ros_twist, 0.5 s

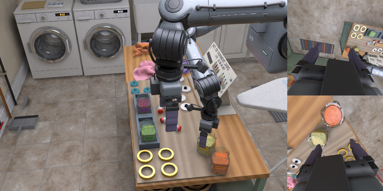R 295 101 181, 1 0 -100, 49 87 0, 94. L 527 419 606, 0 0 -100, 0 -100 0, 94. Base. Camera 639 1023 1121, -6 -80 -59, -99 10 -3

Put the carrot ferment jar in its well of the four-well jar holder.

right_twist: {linear: {x: -0.123, y: 0.085, z: -0.046}, angular: {x: -0.01, y: 0.00, z: 0.52}}
right_gripper: {position: 0.094}
left_twist: {linear: {x: 0.000, y: 0.000, z: 0.000}, angular: {x: 0.00, y: 0.00, z: 0.00}}
left_gripper: {position: 0.094}
cmd_vel: {linear: {x: 0.000, y: 0.000}, angular: {z: 0.000}}
